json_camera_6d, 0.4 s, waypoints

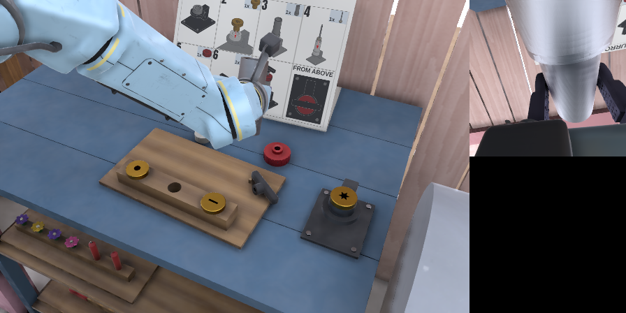R 50 -115 773, 33 -29 90, -93 -24 27, 48. Camera 1483, -1 -72 -69
{"arm": {"position": [0.050, -0.115, 0.773], "rotation": [-0.139, 0.926, 0.351, -0.932, -0.243, 0.270], "gripper": 0.048}}

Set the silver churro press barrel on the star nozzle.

{"arm": {"position": [0.133, -0.020, 0.719], "rotation": [-0.001, 0.732, 0.682, -0.804, -0.406, 0.435], "gripper": 0.039}}
